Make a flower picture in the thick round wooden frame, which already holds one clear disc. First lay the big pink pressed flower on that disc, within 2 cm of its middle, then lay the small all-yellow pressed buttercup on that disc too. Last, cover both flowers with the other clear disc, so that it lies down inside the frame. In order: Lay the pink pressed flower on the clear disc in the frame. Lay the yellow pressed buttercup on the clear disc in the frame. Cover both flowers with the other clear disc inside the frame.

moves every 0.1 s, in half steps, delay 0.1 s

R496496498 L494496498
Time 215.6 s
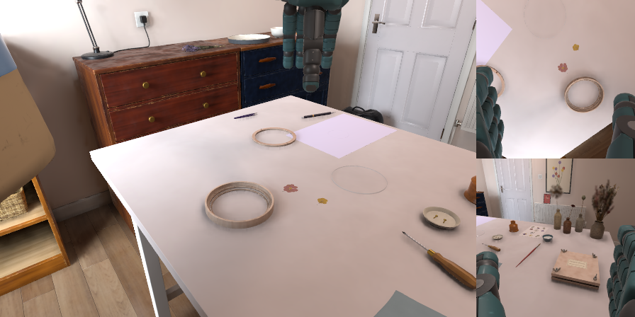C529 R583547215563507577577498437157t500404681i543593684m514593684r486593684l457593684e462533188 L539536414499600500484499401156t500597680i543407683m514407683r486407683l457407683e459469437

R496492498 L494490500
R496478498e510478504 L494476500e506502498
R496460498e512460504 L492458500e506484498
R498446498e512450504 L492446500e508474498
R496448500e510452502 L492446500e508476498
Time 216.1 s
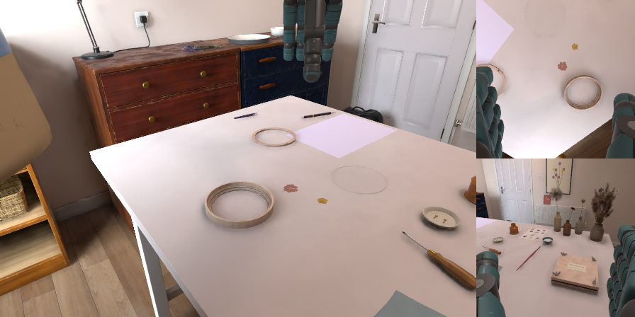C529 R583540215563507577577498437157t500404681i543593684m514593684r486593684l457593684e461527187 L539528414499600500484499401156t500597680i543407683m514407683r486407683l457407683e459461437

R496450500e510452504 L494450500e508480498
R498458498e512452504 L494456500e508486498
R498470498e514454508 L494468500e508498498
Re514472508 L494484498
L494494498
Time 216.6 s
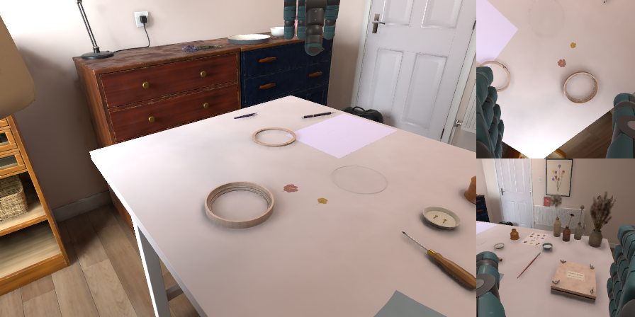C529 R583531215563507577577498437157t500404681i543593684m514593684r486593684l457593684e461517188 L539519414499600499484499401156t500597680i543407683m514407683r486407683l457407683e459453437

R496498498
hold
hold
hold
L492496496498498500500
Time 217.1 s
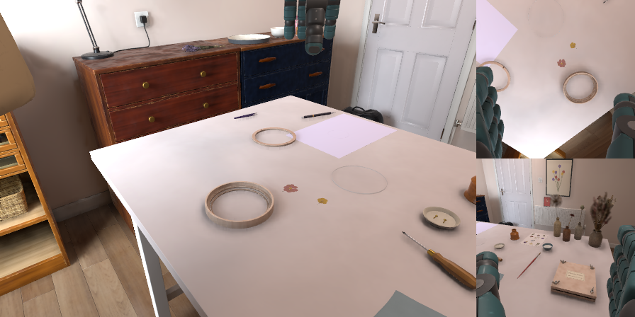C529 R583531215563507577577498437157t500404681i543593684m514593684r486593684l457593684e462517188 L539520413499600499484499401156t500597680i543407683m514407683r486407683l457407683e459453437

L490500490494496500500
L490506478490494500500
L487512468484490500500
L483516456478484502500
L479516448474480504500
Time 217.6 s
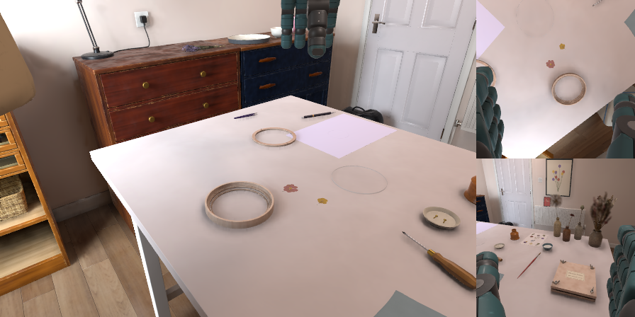C529 R583531215563507577577498437157t500404681i543593684m514593684r486593684l457593684e461517188 L538522408498599490490490401156t500597680i543407683m514407683r486407683l457407683e458454437

L479514438470476507500
L479514430464470509500
L479510422458464511500
L479504420456458515500
L483494420452452519500
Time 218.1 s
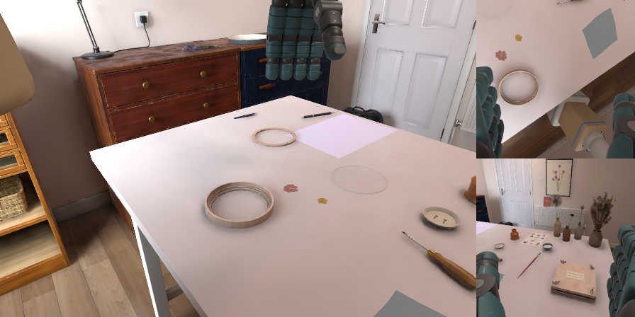C529 R583531215563507577577498437157t500404681i543593684m514593684r486593684l457593684e462517188 L534527389498591458520459411156t500597680i543407683m514407683r486407683l457407683e455457437

L489486422450446523500
L495478426449442529500
L505470434445438533500
L517464446443434537500
L529458461443430541500
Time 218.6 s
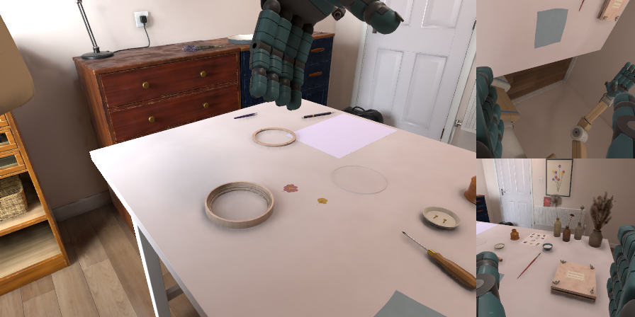C529 R583531215563507577577498437157t500404681i543593684m514593684r486593684l457593684e462516188 L535522369512562423571440462156t500597680i543407683m514407683r486407683l457407683e449459438

L540456477443428545500
L548462497441426549500
L550472515441426553500
L549484533441426555500
L543502549443426555500
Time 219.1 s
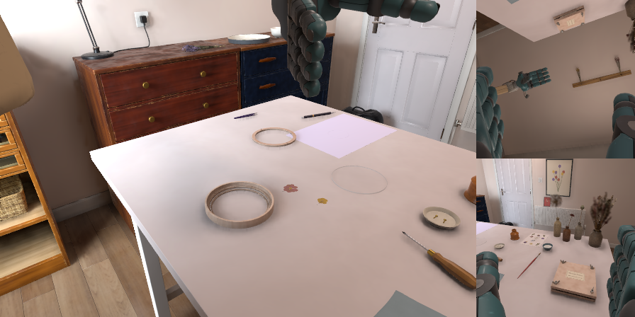C529 R583531215563507577577498437157t500404681i543593684m514593684r486593684l457593684e462516188 L549514368548531418587482545156t500597680i543407683m514407683r486407683l457407683e442462439

L529526561447426557500
L511548568451428559500
L491566570455432559500
L469582569461436559500
L447592561467440559500
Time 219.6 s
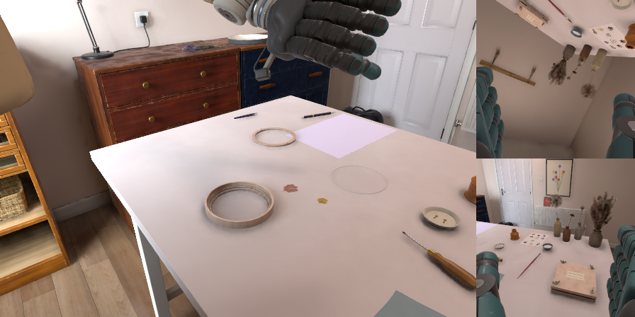C529 R583531215563507577577498437157t500404681i543593684m514593684r486593684l457593684e462516188 L554527386578534448532550581156t500597680i543407683m514407683r486407683l457407683e433463439

L429596551471444559500
L415594542473448558500
L405586532477454556500
L398576522481460554500
L398564512483466548500
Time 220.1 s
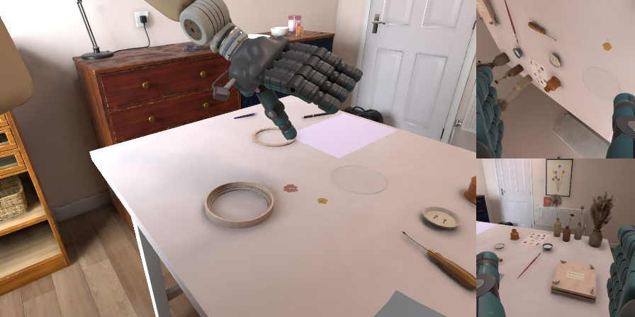C529 R583531215563507577577498437157t500404681i543593684m514593684r486593684l457593684e462516188 L534555398571565474461568562156t500597680i543407683m514407683r486407683l457407683e423465438

L404552506485472544500
L412540500489476538500
L426530495491482532500
L442520495492486524500
L458510495494492518500
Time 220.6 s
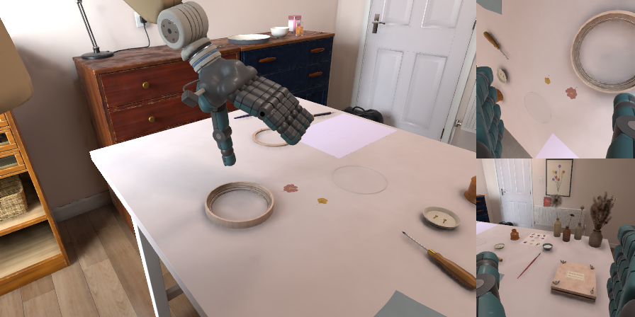C529 R583531215563507577577498437157t500404681i543593684m514593684r486593684l457593684e462516188 L511569399551584479426554539156t500597680i543407683m514407683r486407683l457407683e418462438

L476502496498496510500
L490498498500500504500
hold
L498494498
L498494498500500500500
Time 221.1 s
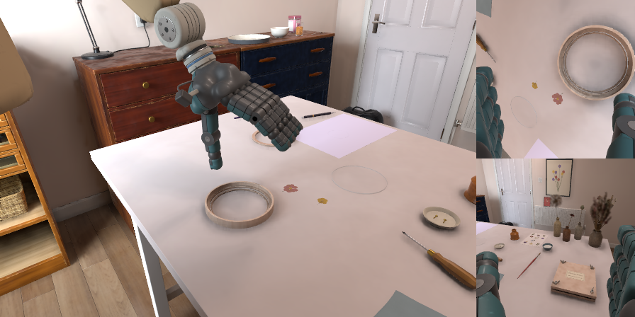C529 R583531215563507577577498437157t500404681i543593684m514593684r486593684l457593684e462516188 L507571399545587479421550536156t500597680i543407683m514407683r486407683l457407683e418461438

Lt500499501i500501500m500501500r500501500l500501500
Lt500485507i500510505m500510505r500510505l500510505
Lt500441514i500536512m500536512r500536512l500536512
Lt500400505i500565512m500565512r500565512l500565512
Lt500373478i500558507m500558507r500558507l500558507
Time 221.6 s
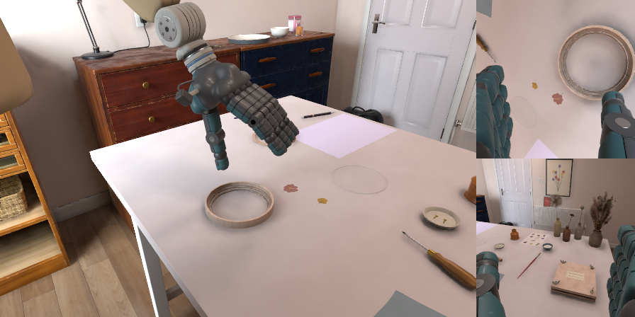C529 R583531215563507577577498437157t500404681i543593684m514593684r486593684l457593684e462516188 L507571399545587479421550536116t500570691i543429692m514429692r486429692l457429692e418461438

Lt500401472i500546500m500546500r500546500l500546500
Li500523498m500523498r500523498l500523498
Li500512499m500512499r500512499l500512499
Lt500474483i500510499m500512499r500512499l500510499
L498496500t500474482i500512498m500512499r500512499l500512498
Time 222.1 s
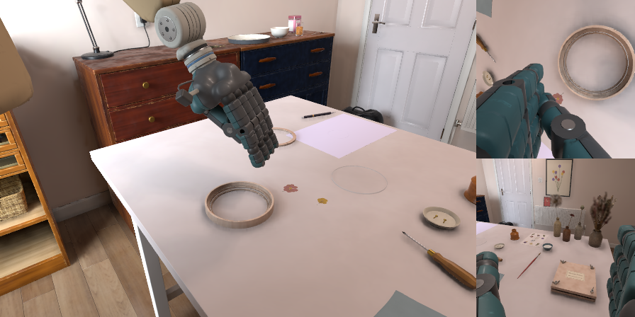C529 R583531215563507577577498437157t500404681i543593684m514593684r486593684l457593684e462516188 L507571399545587479421550536000t500484683i543472697m514472697r486472697l457472697e418461438

L508504506t500474483i500513498m500511499r500511499l500513498
L522514516t500473481m500508499r500508499
L538526527502500498500t500472480
L549536533t500472480i500512498l500512498
L555542537t500472479m500507499r500507499
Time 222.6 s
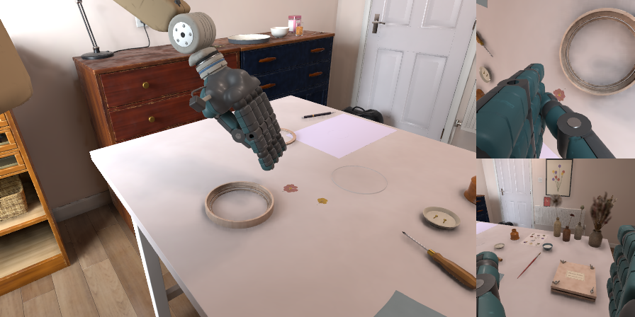C529 R583531215563507577577498437157t500404681i543593684m514593684r486593684l457593684e462516188 L513576403546587480421550536000t500486683i543473697m514473697r486473697l457473697e417470436

L559544539
L557542537t500470477
L553540535504500498500t500468475m500506499r500506499
L542538527t500470476m500507499r500507499
L532536519t500470475m500514498r500514498
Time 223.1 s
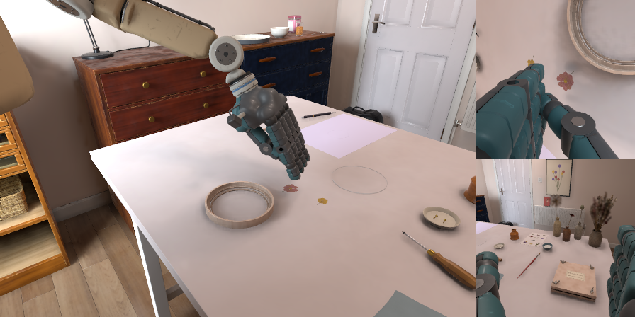C529 R583531215563507577577498437157t500404681i543593684m514593684r486593684l457593684e462516188 L529589413546586479422550537000t500486682i543474697m514473697r486473697l457474697e423494428

L518534512m500509499r500509499
L508534504t500471476m500508499r500508499
L502526498t500474478m500507499r500507499
L502516498t500472476
L500506498m500507499r500507499
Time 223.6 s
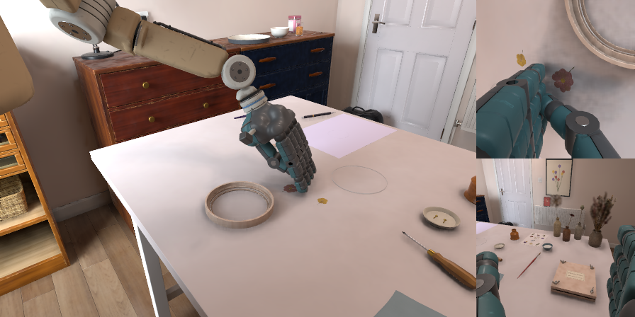C529 R583531215563507577577498437157t500404681i543593684m514593684r486593684l457593684e462516188 L533599415546586480422550537000t500487681i543475697m514475697r486475697l457475697e428505422

Lm500507499r500507499
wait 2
Lm500506499r500506499
hold
L496492500
Lm500504500r500504500
hold
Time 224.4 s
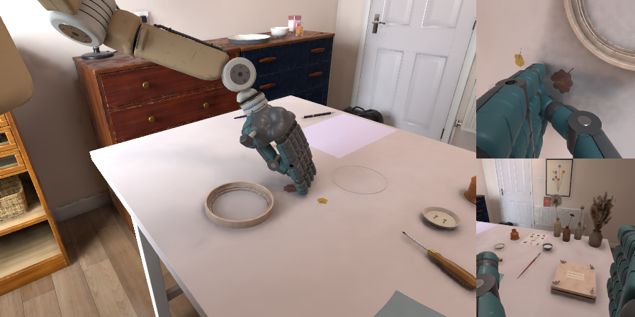C529 R583531215563507577577498437157t500404681i543593684m514593684r486593684l457593684e462516188 L533599415546587480422550537000t500486680i543475697m514475697r486475697l457475697e428506421

hold
L498498498m500504500r500504500
L498500498m500509499r500509499
L498500498
L498500498m500510499r500510499
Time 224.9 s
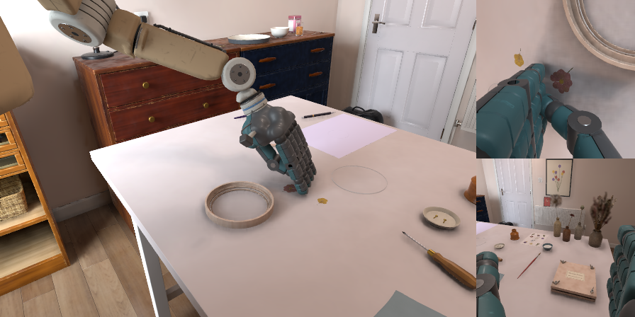C529 R583531215563507577577498437157t500404681i543593684m514593684r486593684l457593684e462516188 L533600415546587480422550537000t500486680i543475697m514475697r486475697l457475697e428506421

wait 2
Li500508499
Li500510498
Li500512498m500511498r500511498
L498498500i500513498
L498500500i500515497m500509499r500509499
L496502498i500517497m500504500r500504500
L496502498i500518496m500510499r500510499
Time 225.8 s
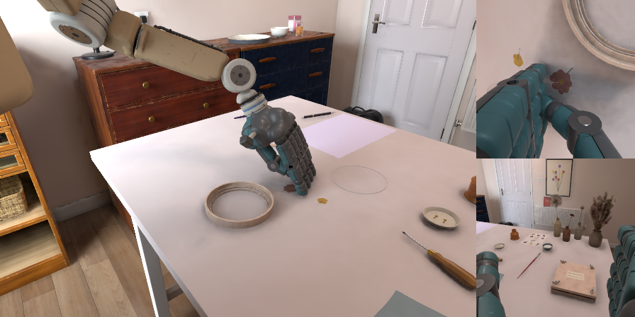C529 R583531215563507577577498437157t500404681i543593684m514593684r486593684l457593684e462516188 L533600415546586480422550537000t500487680i543475697m514475697r486475697l457475697e428507421

Li500519496m500509499r500509499
Li500521496
Li500523495
Li500524495l500507499
L494502500i500525494m500508499r500508499l500508499
L486500504502498500500i500526494m500507499r500507499l500510499
L474500510i500528493l500511498
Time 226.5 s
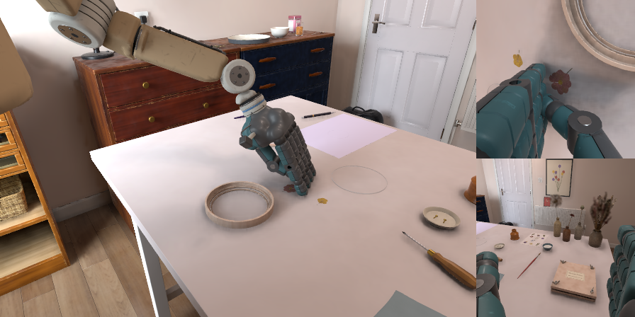C529 R583531215563507577577498437157t500404681i543593684m514593684r486593684l457593684e462516188 L533600415547586480422551537000t500487680i543475697m514475697r486475697l457475697e428507421

L460500521502496502500i500529493
L449500531502494502500i500531492l500509498
L435502543502490502500i500532491l500509498
L425502547500484500500i500533491
L419502541500474500500i500535490l500510498
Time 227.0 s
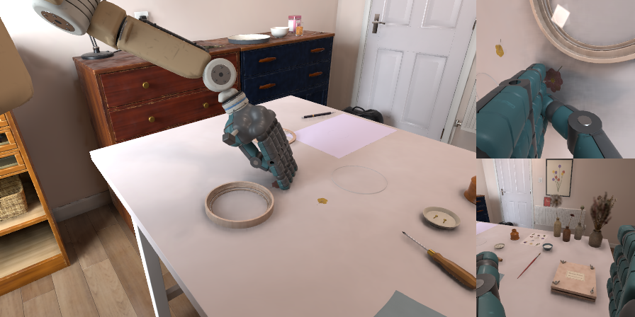C529 R583531215563507577577498437157t500404681i543593684m514593684r486593684l457593684e462516188 L521600423548586483420551531000t500487680i543476697m514476697r486476697l457476697e421501424

L415502534502466502500i500536489m500508499r500508499
L414502524502464502500i500537489l500508499
L416504516500462502500i500538488l500509499
L420504507500462502500t500471477l500511498
L424504499500462504500m500506499r500506499
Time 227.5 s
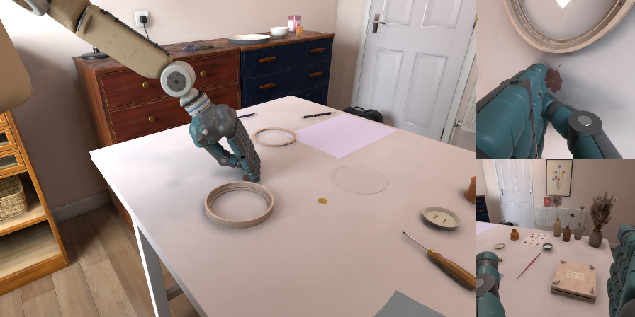C529 R583531215563507577577498437157t500404681i543593684m514593684r486593684l457593684e462516188 L501600430551586499414551504000t500487680i543476697m514476697r486476697l457476697e405491425

L428504491500462504500i500539488l500513498
L430504487502460504500i500540487m500508499r500508499l500515497
L432506481502460504500i500541486m500510499r500510499l500517496
L432506477500460502500i500542486l500519496
L431506471500460504500i500543486l500520496
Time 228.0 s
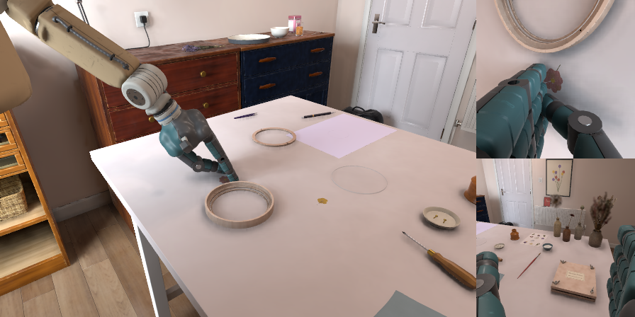C529 R583531215563507577577498437157t500404681i543593684m514593684r486593684l457593684e462516188 L484600426549586517418551474000t500487680i543476697m514476697r486476697l457476697e391490419

L431506463500460504500i500544485l500521495
L431506449500460504500i500546483m500509499r500509499l500524494
L429506439498462504500i500547483m500508499r500508499l500526493
L429506431498464504500l500527493
L431506429496470504500t500470477i500547483l500528492
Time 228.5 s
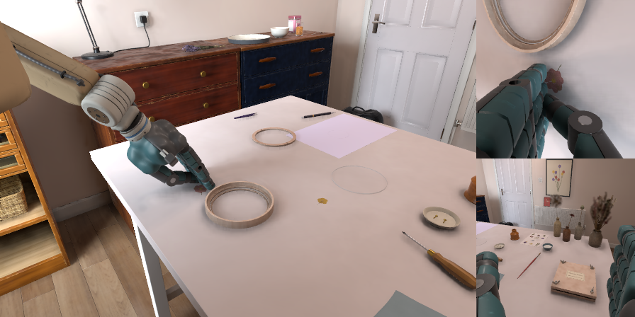C529 R583531215563507577577498437157t500404681i543593684m514593684r486593684l457593684e462516188 L468600413540586533432552448000t500488680i543477697m514477697r486477697l457477697e374497399

L437506435496482506500i500548482l500529492
L443506443496492508500i500548482l500530491
L451506453494498506500i500549482l500531491
L459508463494502506500l500532490
L466508473i500549481l500533490
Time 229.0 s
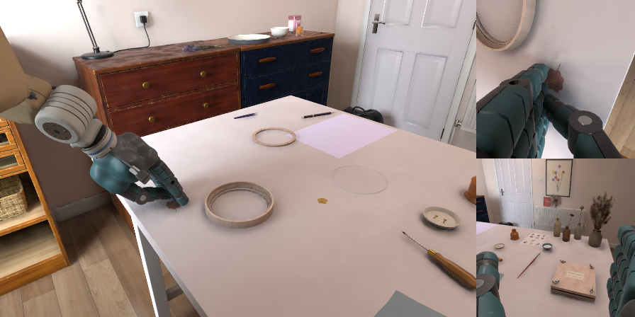C529 R583531214563507577577498437157t500404681i543593684m514593684r486593684l457593684e462516188 L454600396535587535437550440000t500488680i543478697m514478697r486478697l457478697e361500367

L474508480i500550481l500535489
L482508490l500536488
Li500551480l500537488
L490508500l500538487
Li500552480m500507499r500507499
L490508498t500469477l500538487
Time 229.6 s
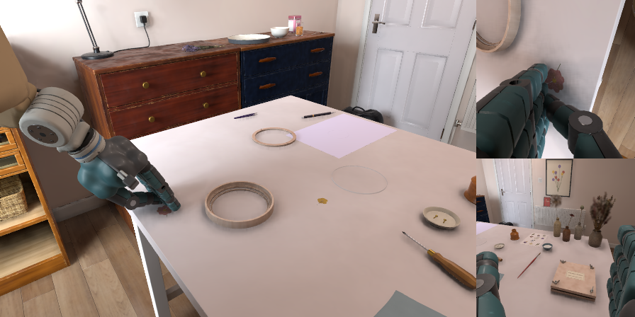C529 R583531215563507577577498437157t500404681i543593684m514593684r486593684l457593684e462516188 L452600394535587535437549440000t500488681i543478697m514478697r486478697l457478697e359499362

L484508492496498506500i500552479m500508499r500508499l500539487
L480506486494494506500i500551480l500537487
L474506480494490506500l500538487
L472506477494488506500i500551480m500506499r500506499
L472504477494488506500i500552480m500508499r500508499
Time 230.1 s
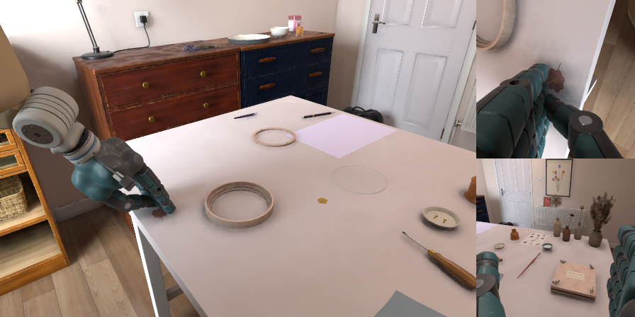C529 R583531215563507577577498437157t500404681i543593684m514593684r486593684l457593684e462516188 L449599390532588535439547436000t500488681i543479697m514479697r486479697l457479697e358499357

L476504478494490506500l500539487
L480504482496492506500i500554478m500507499r500507499
L482504486496494504500
L484504490496494504500m500506499r500506499
L488504494
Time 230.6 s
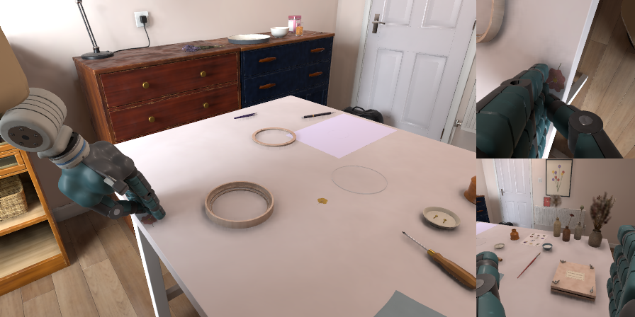C529 R583531214563507577577498437157t500404681i543593684m514593684r486593684l457593684e462516188 L445599385527590535443545431000t500489681i543480697m514480697r486480697l457480697e358498346

Li500554477
hold
L496504502l500539486
L498500504i500555477
L498494504
